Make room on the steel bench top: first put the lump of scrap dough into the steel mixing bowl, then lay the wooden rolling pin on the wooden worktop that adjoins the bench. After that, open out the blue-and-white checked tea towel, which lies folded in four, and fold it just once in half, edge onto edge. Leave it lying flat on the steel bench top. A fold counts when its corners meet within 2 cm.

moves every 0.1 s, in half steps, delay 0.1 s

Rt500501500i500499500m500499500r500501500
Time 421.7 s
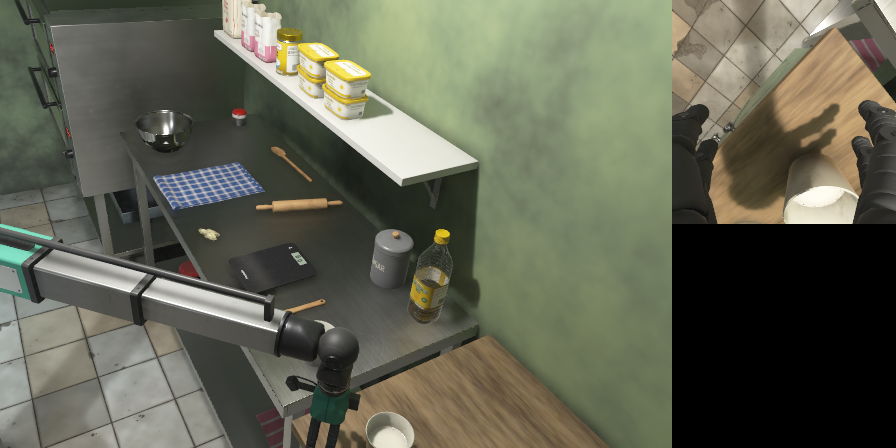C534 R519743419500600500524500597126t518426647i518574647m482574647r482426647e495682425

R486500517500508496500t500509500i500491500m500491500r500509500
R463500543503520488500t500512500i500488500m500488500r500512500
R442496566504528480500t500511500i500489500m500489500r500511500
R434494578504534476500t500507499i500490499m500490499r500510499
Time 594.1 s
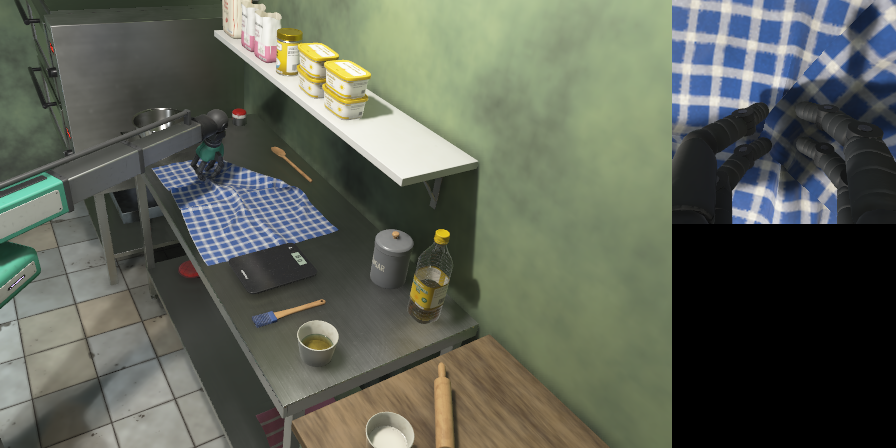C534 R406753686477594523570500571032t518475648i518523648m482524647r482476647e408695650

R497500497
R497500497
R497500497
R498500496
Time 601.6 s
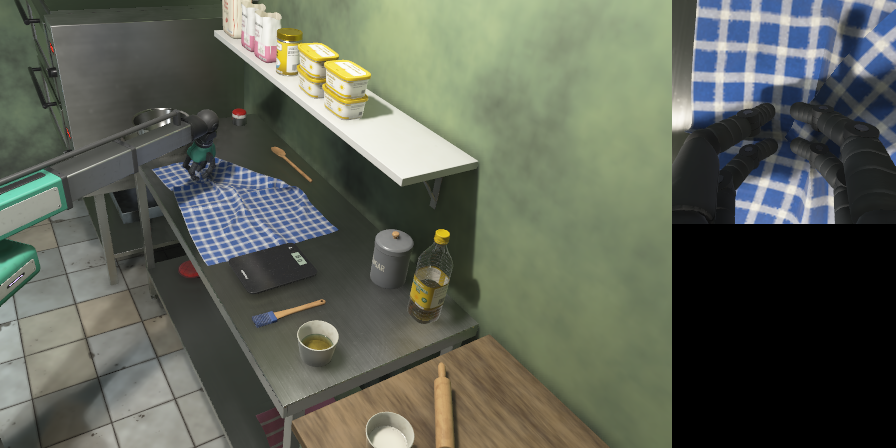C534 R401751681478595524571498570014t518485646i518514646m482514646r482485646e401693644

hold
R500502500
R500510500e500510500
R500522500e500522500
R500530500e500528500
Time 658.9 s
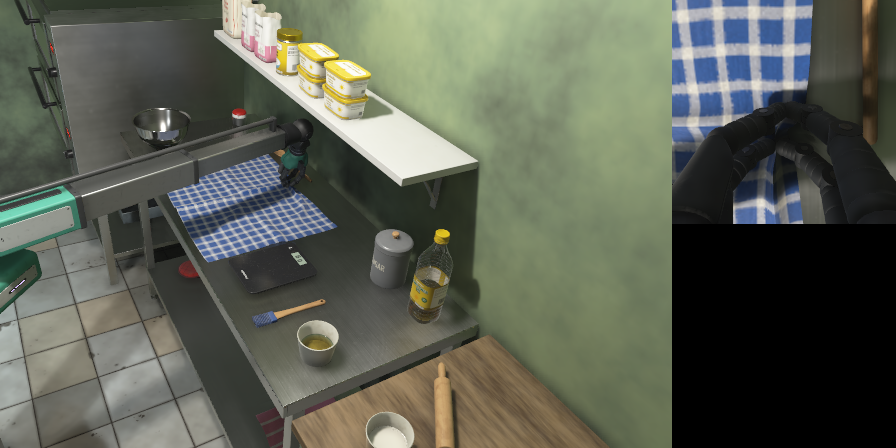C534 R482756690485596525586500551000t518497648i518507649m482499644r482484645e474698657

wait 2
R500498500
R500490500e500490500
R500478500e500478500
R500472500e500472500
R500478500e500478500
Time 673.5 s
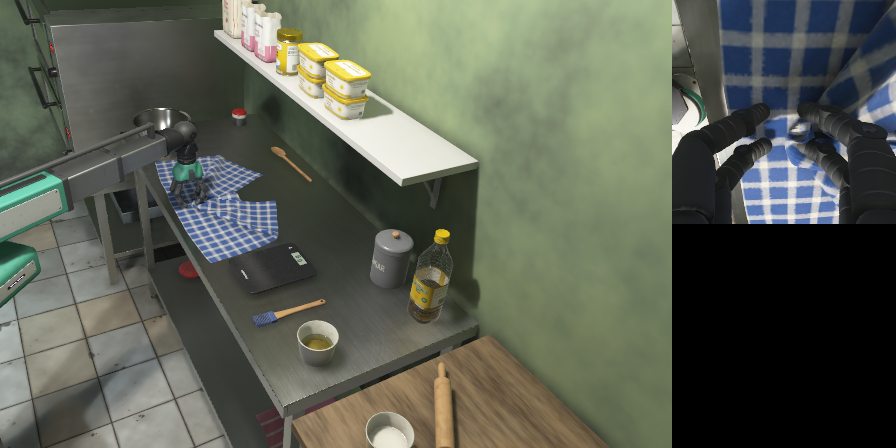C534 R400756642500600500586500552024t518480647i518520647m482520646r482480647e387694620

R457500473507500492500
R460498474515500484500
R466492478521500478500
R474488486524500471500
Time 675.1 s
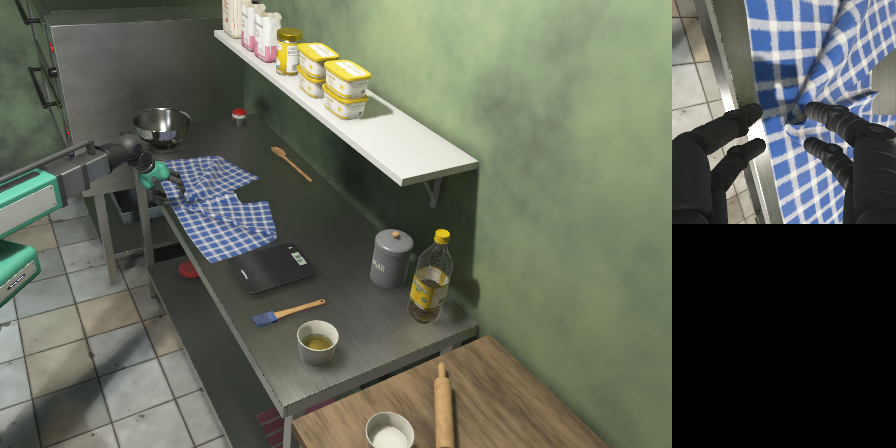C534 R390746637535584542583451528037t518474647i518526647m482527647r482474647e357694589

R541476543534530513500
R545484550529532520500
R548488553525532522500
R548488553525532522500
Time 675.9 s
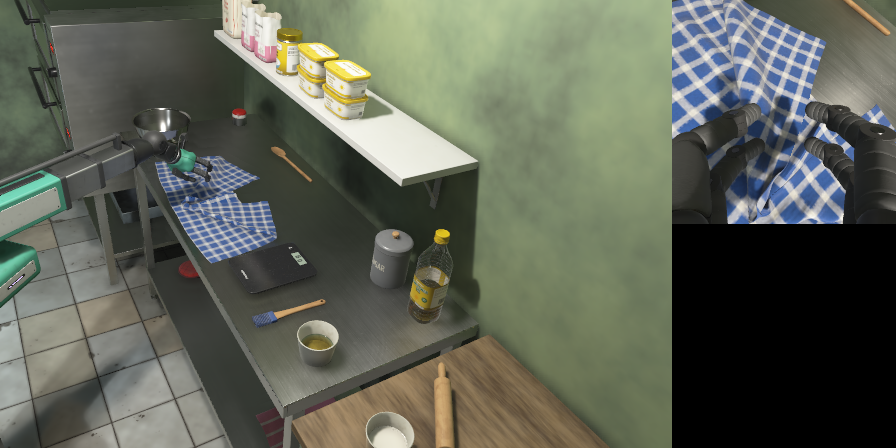C534 R410738658540571558591476466038t518473647i518527647m482527647r482473647e372694601

R551498554521532528500
R552504551517532527500
R553510553513534529500
R553514553511534530500
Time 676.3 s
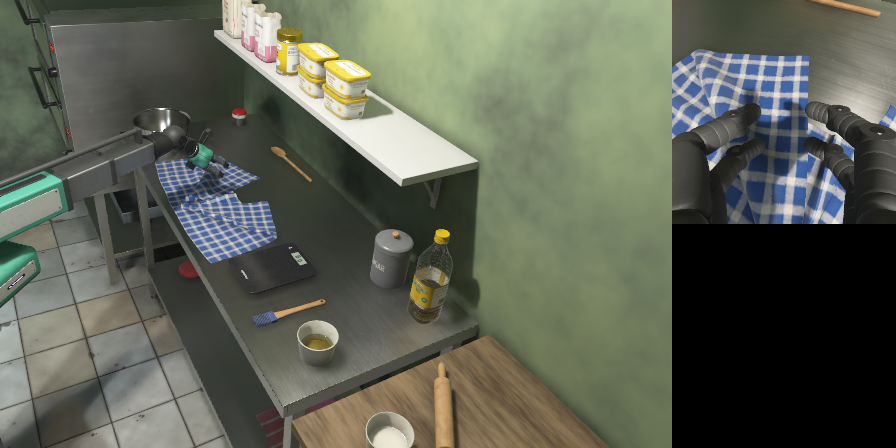C534 R421737670540571559581502442038t518473647i518527647m482527647r482473647e383694613

R554514552511534530500
R555512550510536531500
R556512551510536531500
R554512552509536529500
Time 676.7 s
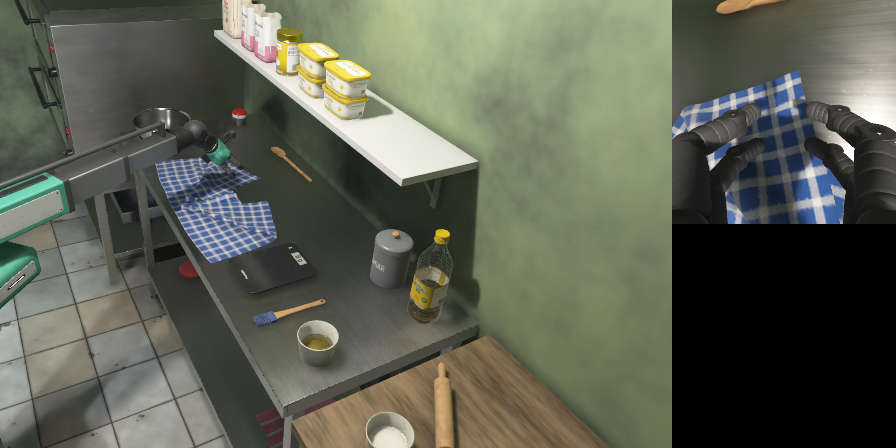C534 R433741682538575554560525424038t518473647i518527647m482527647r482473647e396694628

R552512551508536527500
R549510546507534525500
R539508537506528519500
R528504527504520514500
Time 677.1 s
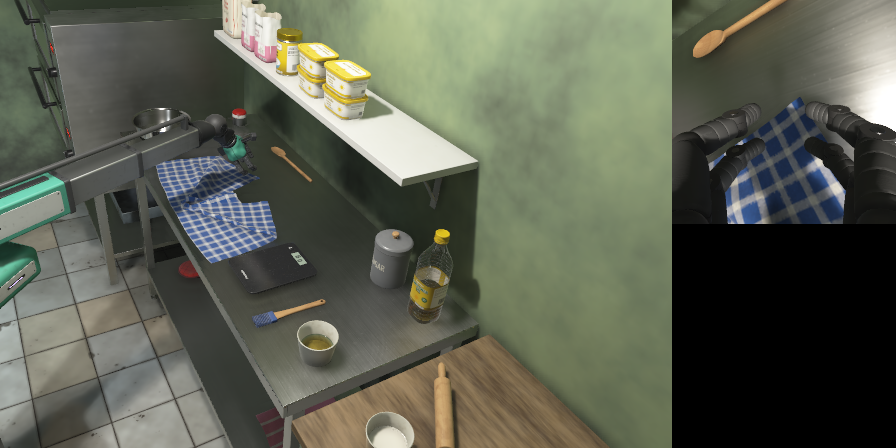C534 R445743693535580549530540413038t518473647i518527647m482527647r482473647e409694642

R513502514501510508500
hold
R500498500
hold
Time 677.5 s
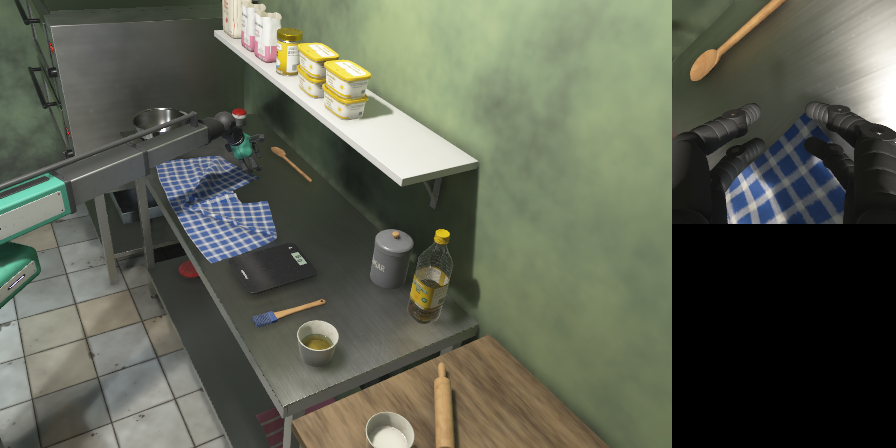C534 R449744697534581547519544412038t518473647i518527647m482527647r482473647e414694647

R500502500
R503514501490500507500
R505528502480498514500
R506534504473496519500
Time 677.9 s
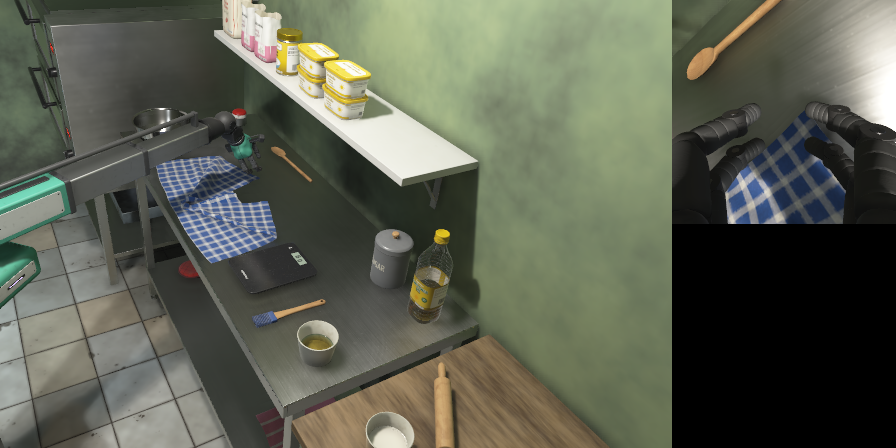C534 R449745696532583545518541411038t518473647i518527647m482527647r482473647e415694648

R506532504470496520500
R506528504468496521500
R506524504468496521500
R504518505471498522500
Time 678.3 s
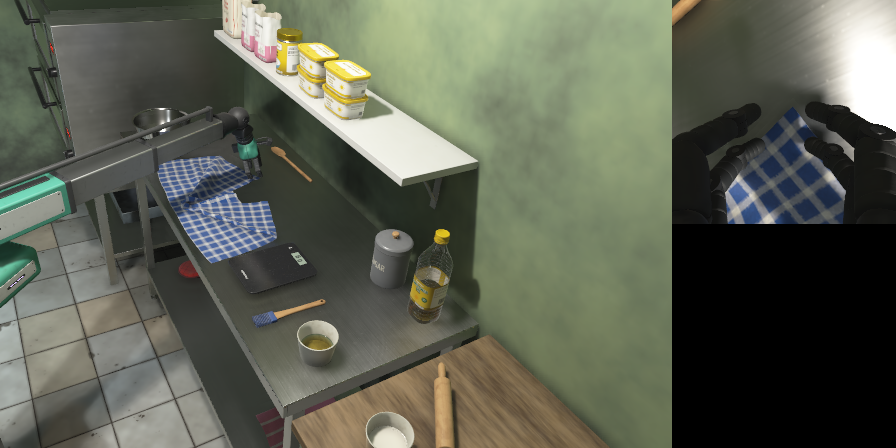C534 R450753697518595526516523404038t518473647i518527647m482527647r482473647e424694660

R504512505471500522500
R503508503474500516500
R503504503481500511500
R501500502490500507500
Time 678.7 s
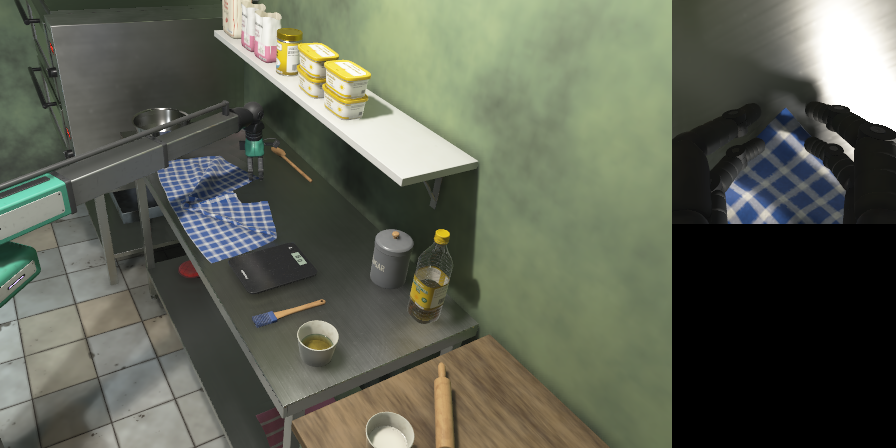C534 R450756697503600505515504401038t518473647i518527647m482527647r482473647e434694674

hold
hold
hold
R500506500
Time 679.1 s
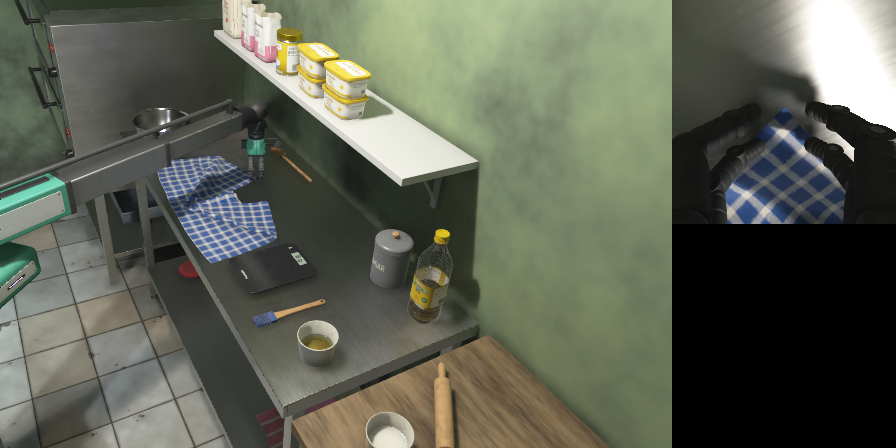C534 R450756697500600500515500401038t518473647i518527647m482527647r482473647e436694677

R500512500e500512500
R500514500e500514500
hold
hold
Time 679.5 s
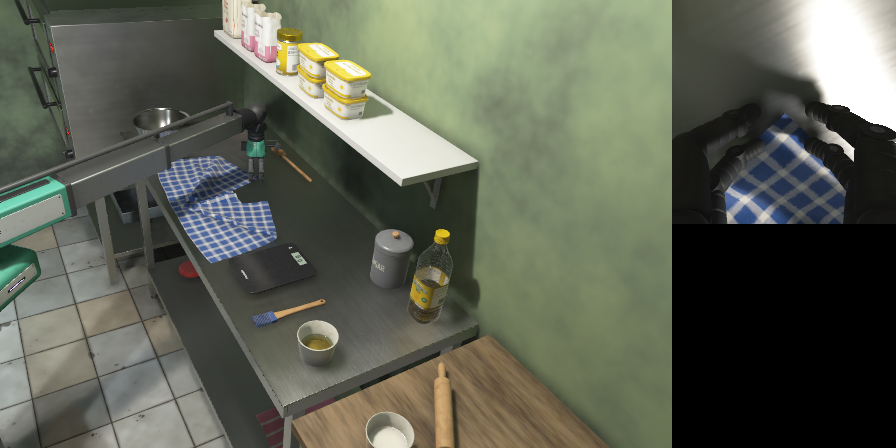C534 R450758697500600500515500401038t518473647i518527647m482526646r482474646e436696676

Rm500501501r500499501
hold
Ri500501500
Rt500505500i500495500m500497501r500504501
hold
Rt500505500m500496501
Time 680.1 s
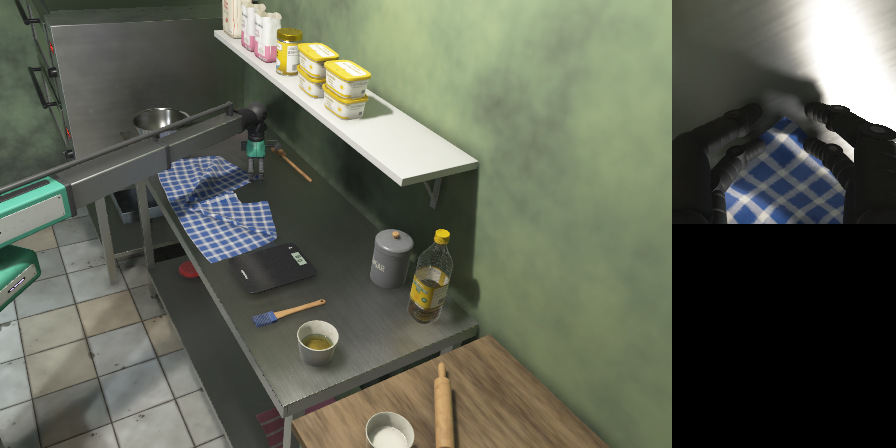C534 R450758697500600500515500401034t518475647i518525646m482525646r482475646e436697677

Rt500505500i500495500m500496501r500504501
Rt500505500i500495500m500496501r500504501
Rt500505500i500495500m500496501r500504501
Rt500505500i500495500m500496501r500504501
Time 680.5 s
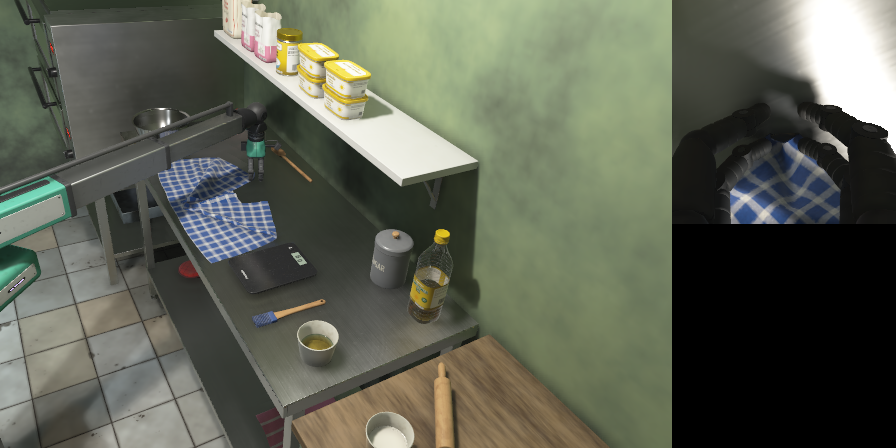C534 R450758697500600500515500401022t518482647i518519646m482520646r482480646e436697677

Rt500505500i500496500m500497501r500504501
Rt500505500i500496500m500497501r500503501
Rt500505500i500496500m500497501r500503501
Rt500505500i500496500m500497501r500503501
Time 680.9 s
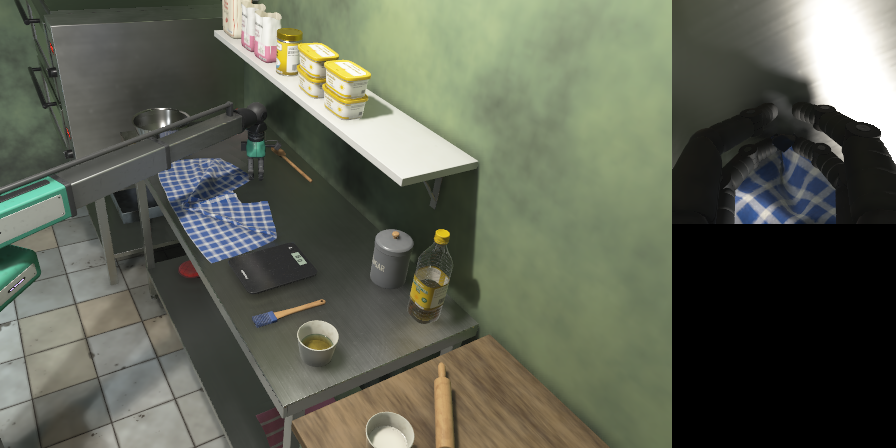C534 R450758697500600500515500401011t518488646i518514646m482515646r482486646e436697677

Rt500505500i500496500m500497501r500503501
Rt500505500i500496500m500497501r500503501
Rt500505500i500496500m500497501r500503501
Rt500504500i500496500m500497501r500503501
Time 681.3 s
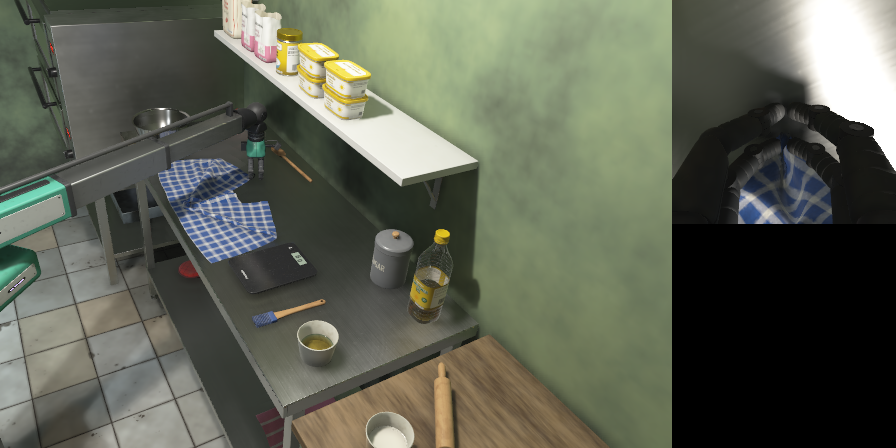C534 R450758697500600500515500401000t518494646i518510646m482509646r482491646e436697677

Rt500505500i500495500m500497501r500503501
Ri500495500m500501501r500499501
Ri500494499m500501500r500499500
Ri500493499
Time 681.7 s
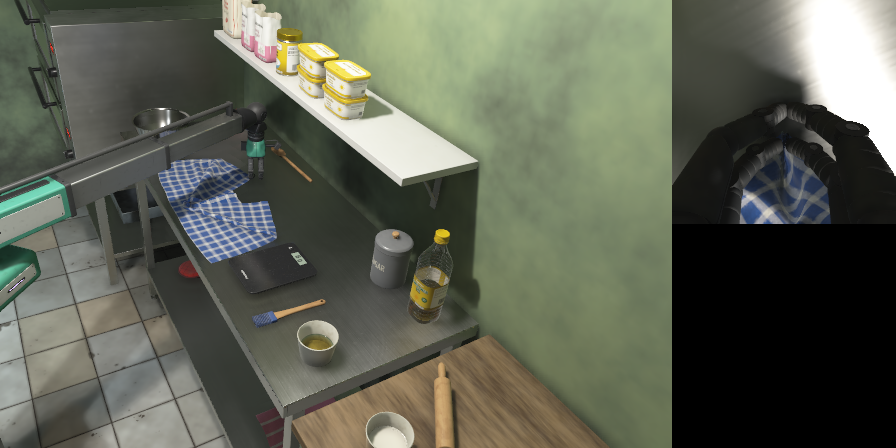C534 R450757697500600500515500401000t518496648i518509648m482509647r482491647e436697677

hold
hold
Ri500492499
hold
hold
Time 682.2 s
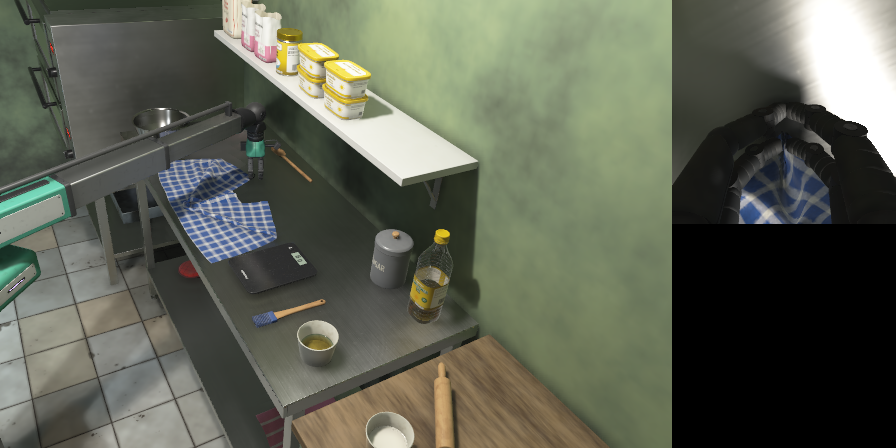C534 R450757697501600500515500401000t518496648i518508648m482509646r482491646e435697676

Rt500508497i500491496m500494498r500506498
Rt500513494i500483492m500487494r500514494
Rt500517490i500477487m500481490r500519490
Rt500516491i500477488
Rm500481491
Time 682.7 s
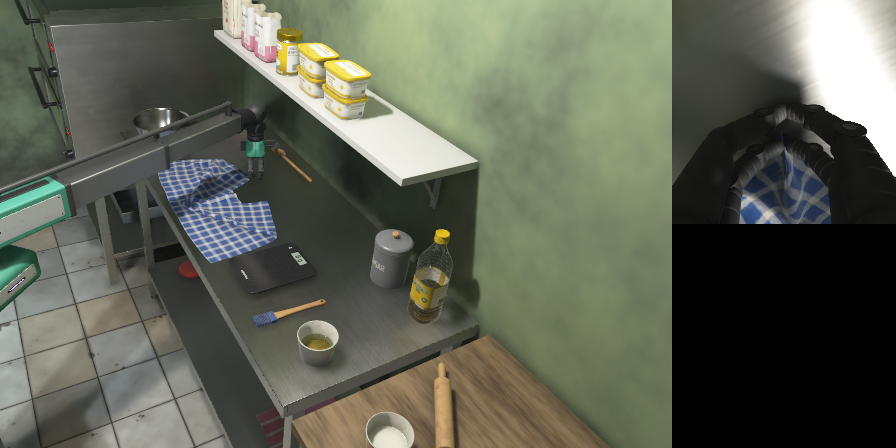C534 R450758697501600500515500401000t518497647i518507647m482508646r482492646e435697676

hold
hold
R496504502509500496500
R492502501518500487500
R487496499527498481500
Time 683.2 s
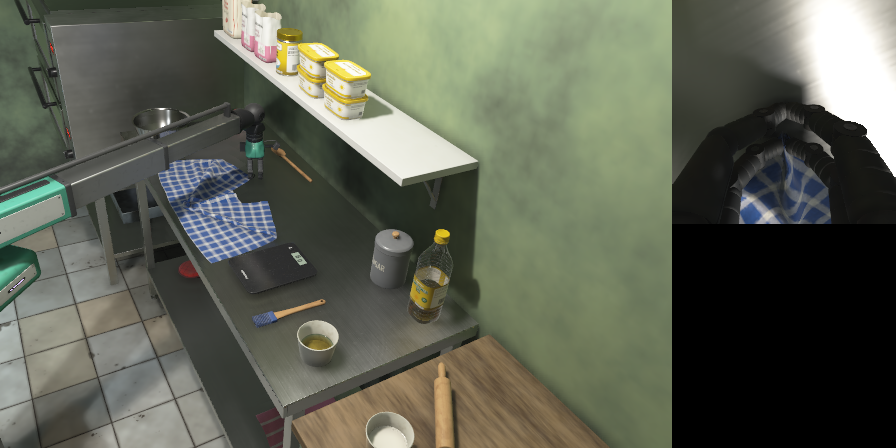C534 R450758697504600505515504401000t518497647i518507647m482508645r482492645e434697675

R482488499533498476500r500519491
R480480496537500475500
R480468494536500473500
R481460493536500473500
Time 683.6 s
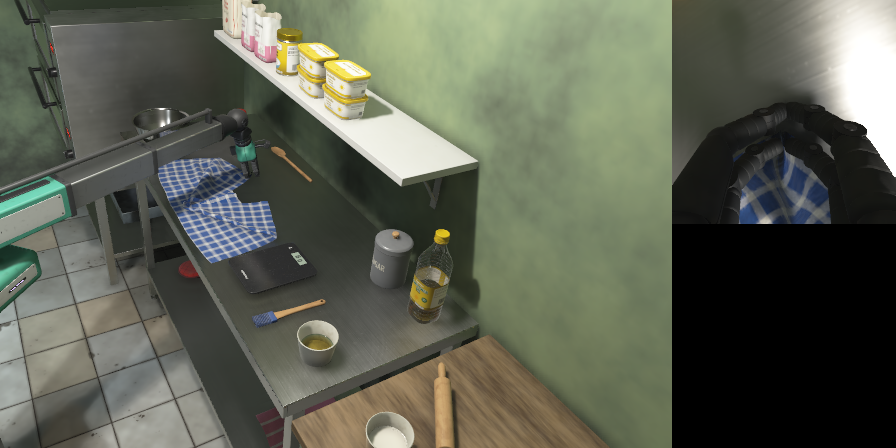C534 R447754697521594529518525405000t518497647i518507647m482508646r482492646e422697660

R482454495538500472500
R482448495538500472500
R480444496537500475500
R480438496537500475500
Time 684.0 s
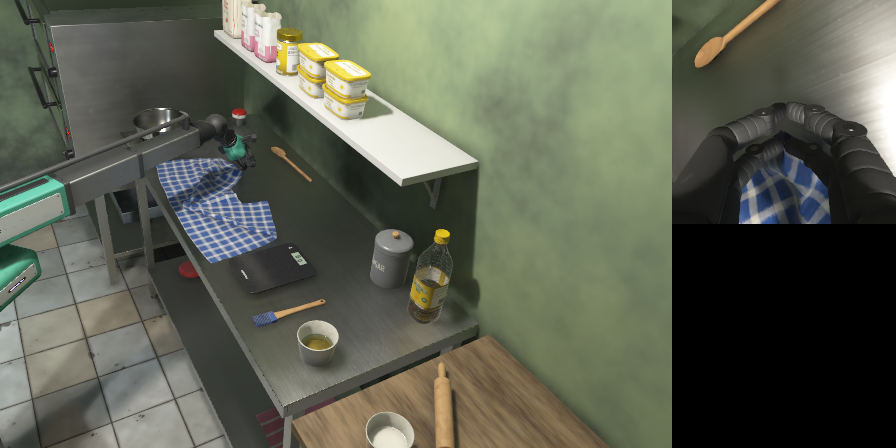C534 R443743696538576552525546415000t518497647i518507647m482508646r482491646e407697645

R476432496536498473500
R463432497535498475500
R449432499533498476500
R439436501530496480500
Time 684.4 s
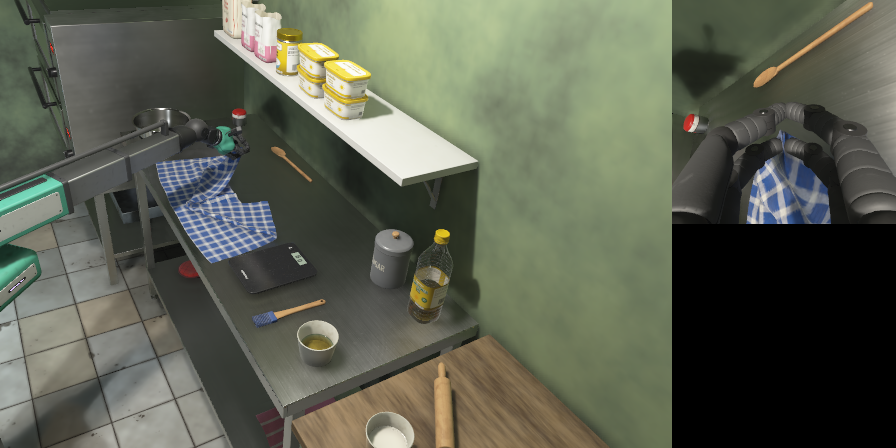C534 R436728696550551570536561430000t518497647i518507647m482507646r482491646e395697633

R435442501527494483500
R430448501524494485500
R427454503520494486500
R421464505516494493500
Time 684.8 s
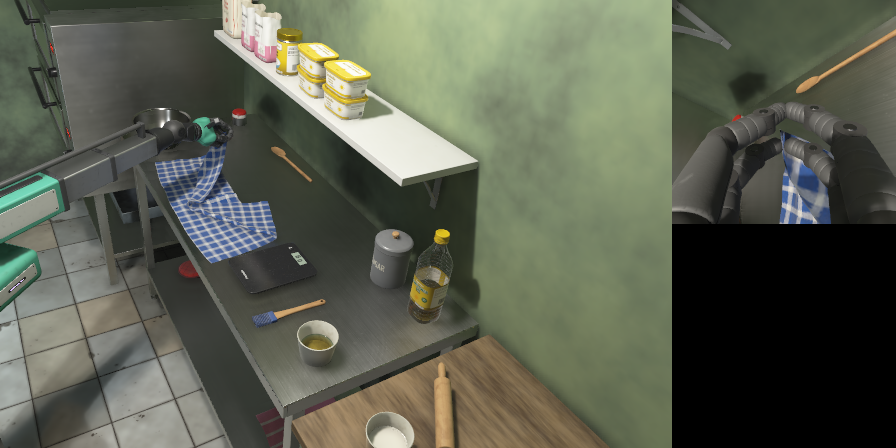C534 R421715696552530580547568444000t518497647i518507647m482507646r482491646e379697626

R417478507513492499500
R416496508507490506500
R417512507499488512500
R420530508492490517500
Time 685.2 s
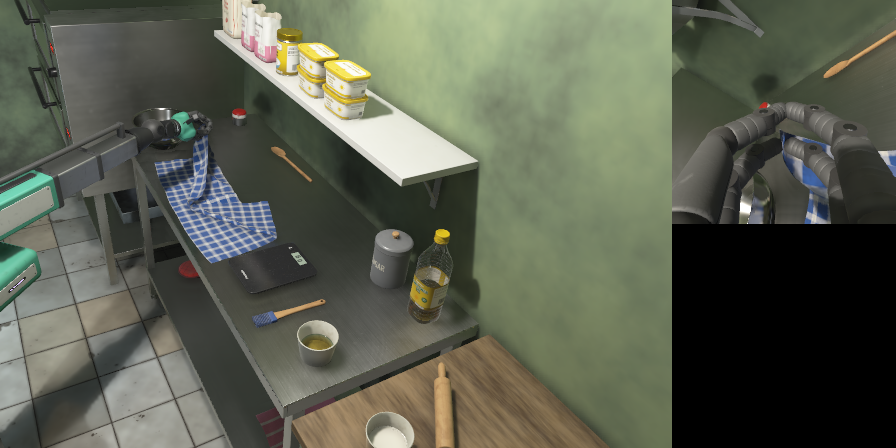C534 R403712698546525585550572452000t518497647i518507647m482507646r482491646e365697623

R425542508488492521500
R430552510482492523500
R438558508476492524500
R445564510472494526500
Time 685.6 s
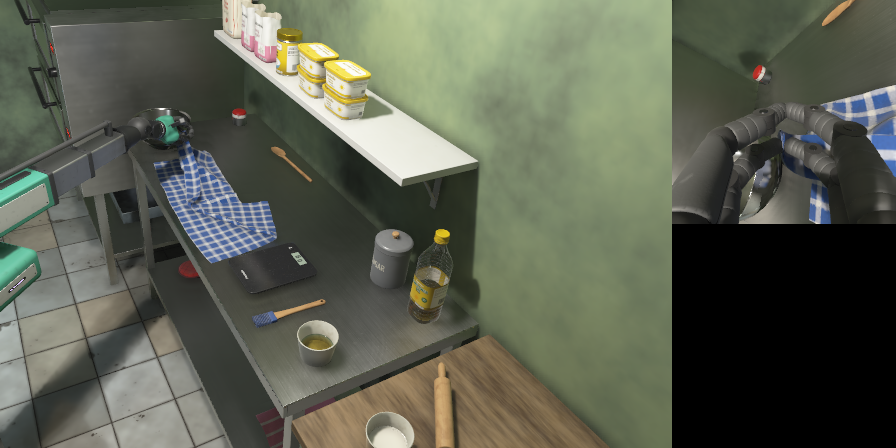C534 R386722700536541584541574446000t518497647i518507647m482507646r482491646e356697624

R452568511469496527500
R462568508467498528500
R468564508467500528500
R475552507471500524500
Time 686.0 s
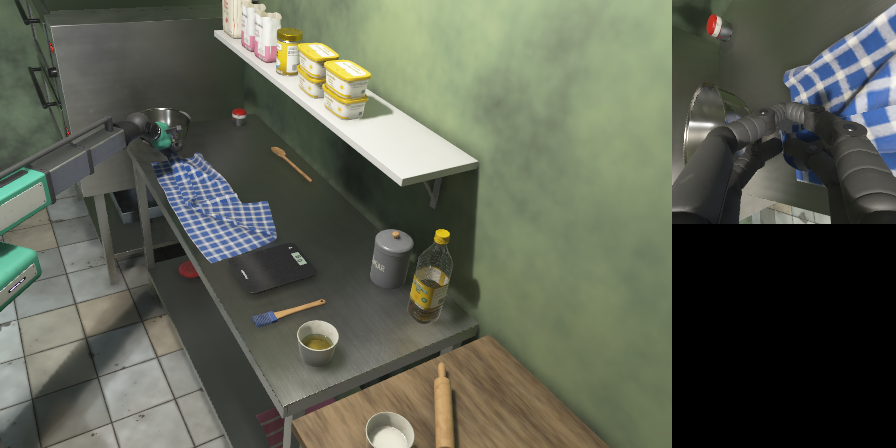C534 R376737701523566572528566431000t518497647i518507647m482508646r482491646e353697632

R483536506479500516500
R492520501488500508500
hold
hold
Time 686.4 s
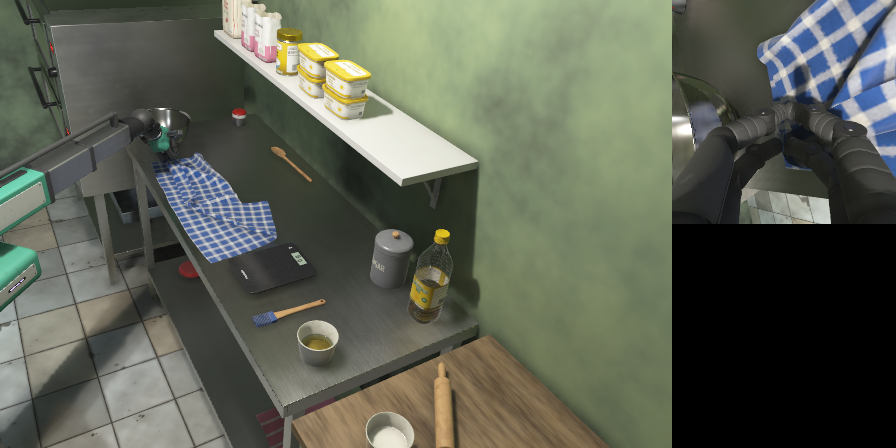C534 R372744702516577562521559422000t518497647i518507647m482508646r482491646e354697640

R500500500
R498502501499500503500
R494514505491504509500
R487526510482506513500
R482532513476506515500
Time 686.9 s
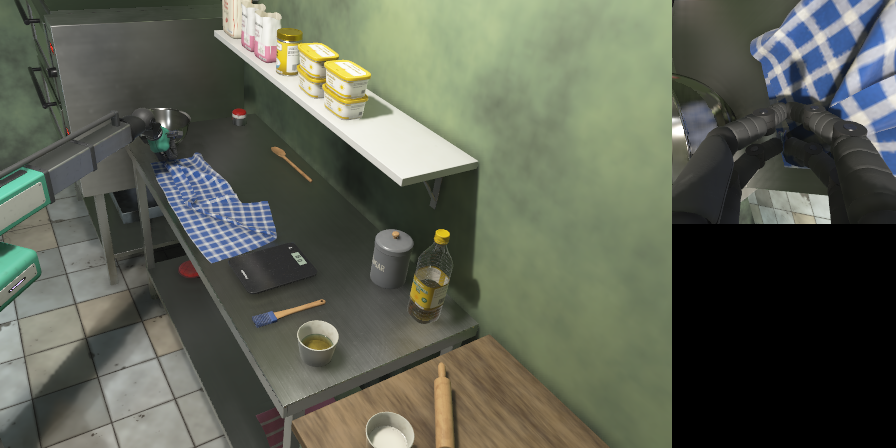C534 R371746702514580558517556419000t518497647i518507647m482508646r482491646e355697642

R482530513475508518500
R483528512474508516500
R484526509474508514500
R486522508473508512500
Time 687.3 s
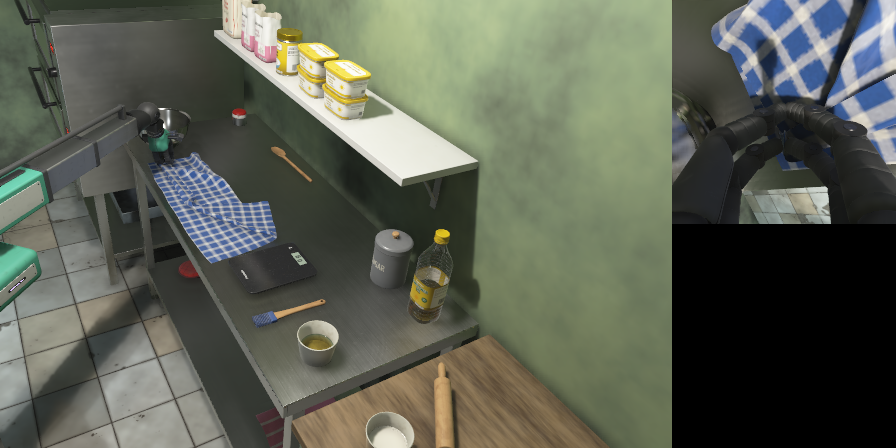C534 R367753704506591541506540409000t518497647i518507647m482508646r482492646e355697654

R488518508475506509500
R494510505485504505500
hold
hold
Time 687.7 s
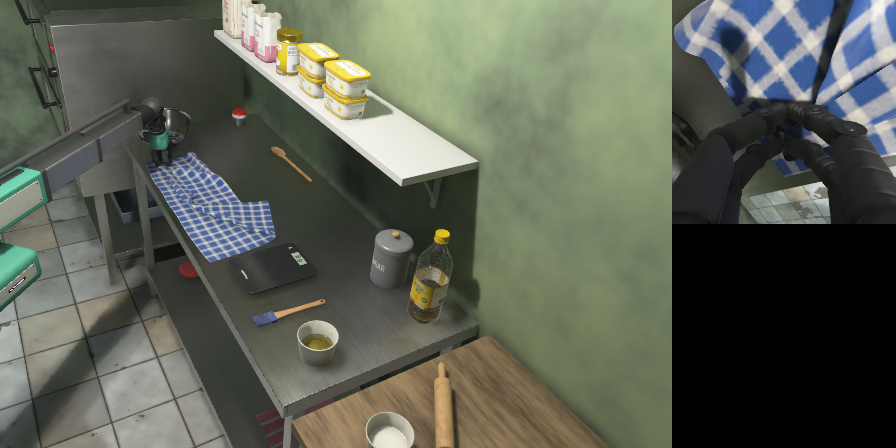C534 R365756705502596527500527404000t518497647i518507647m482508646r482492646e356697665

hold
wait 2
R506496499509498496500
R513488501520494491500
R519478498527492488500
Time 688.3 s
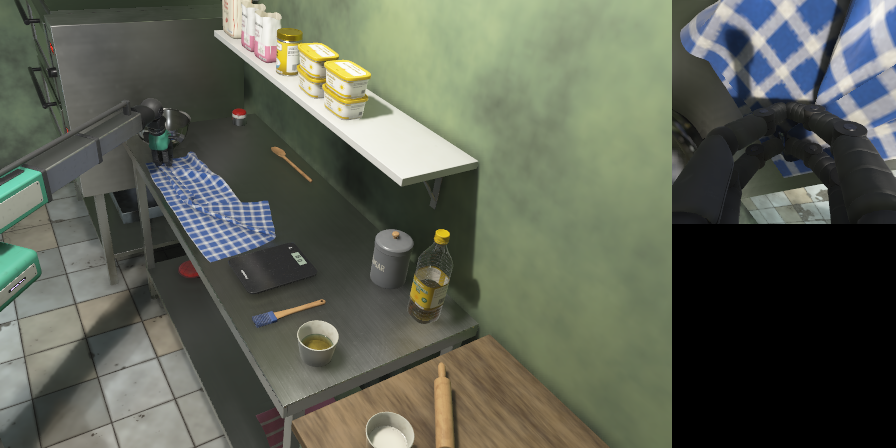C534 R366755705504595532502532405000t518497647i518507647m482508646r482492646e356697663

R523472498532490483500
R525464497534490482500
R526460499534490482500
R530456499533492481500
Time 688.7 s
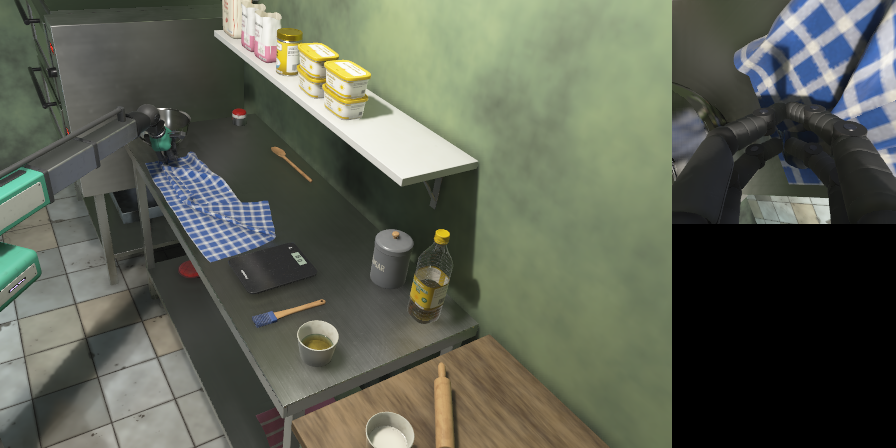C534 R371748706511583554514552416000t518497647i518507647m482508646r482492646e356697651

R537452499532494479500
R545452497529498476500
R556454497525500478500
R562458496521504479500
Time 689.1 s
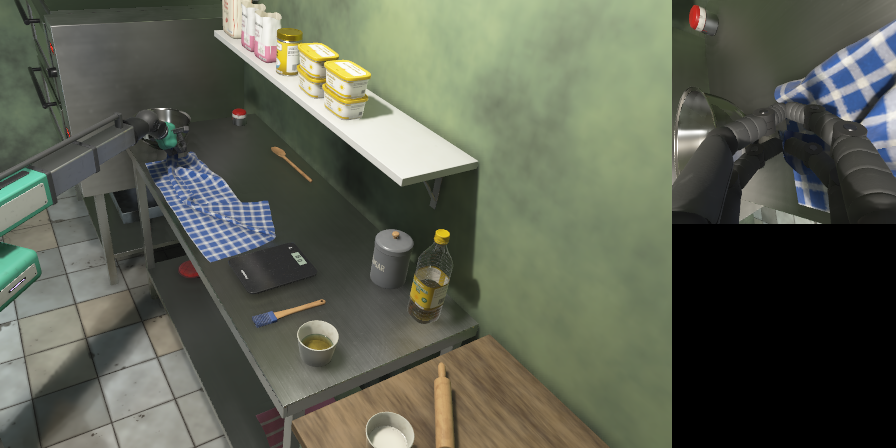C534 R381737706522566572527566430000t518497647i518507647m482508646r482491646e358697639

R566462494517506479500
R565468497513506481500
R570474499509506485500
R573486502503508488500
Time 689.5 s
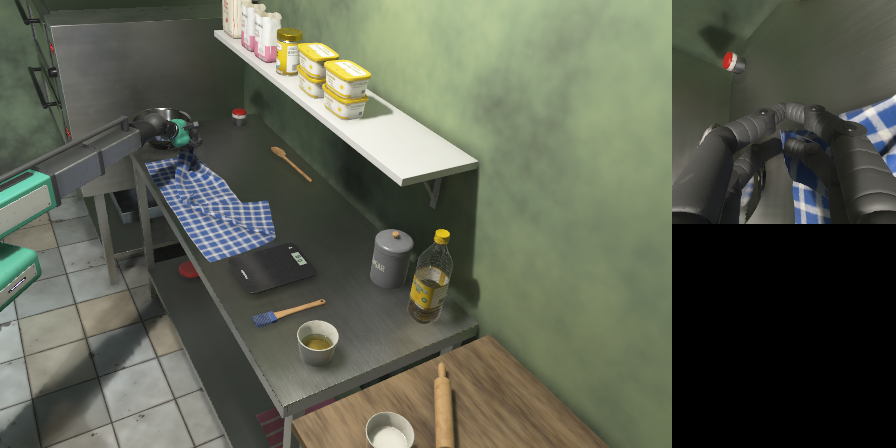C534 R396729705533553578535570437000t518497647i518507647m482508646r482491646e364697635

R572496503498508490500
R561500503496506491500
R547500503495504494500
R525500502
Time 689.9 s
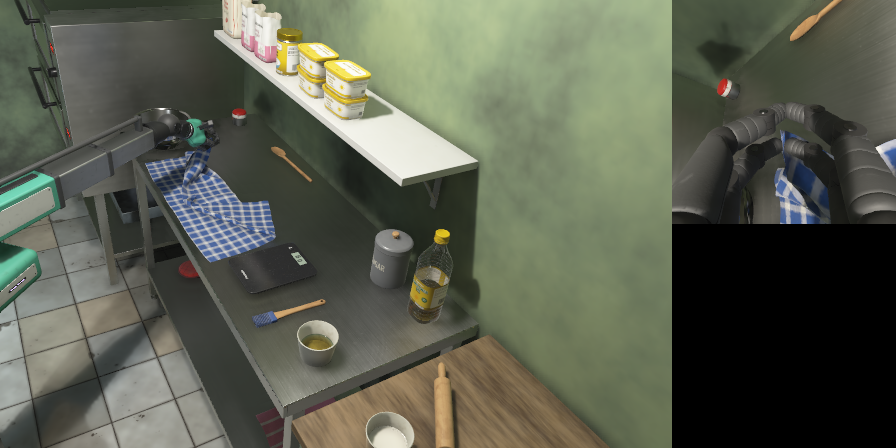C534 R410728706541551575537566435000t518497647i518507647m482508646r482491646e374697637

hold
hold
hold
R500500500
hold
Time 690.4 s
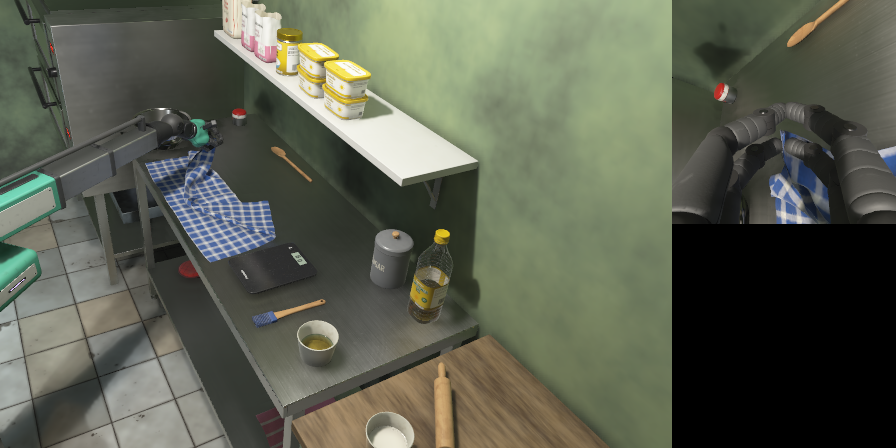C534 R413728706542552575537566434000t518497647i518507647m482508646r482491646e376697637

hold
hold
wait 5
R518498505499500498500
R536498512
